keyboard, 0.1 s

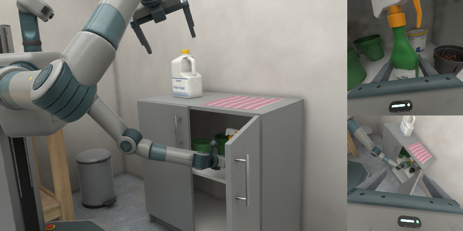R -9 -22 958, 23 64 74, 96 -29 -5, 128. L 277 573 1500, 72 26 64, 66 0 -75, 79. Camera 1084, -1 21 98, 100 6 0

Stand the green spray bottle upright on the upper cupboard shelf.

L> f2 x10
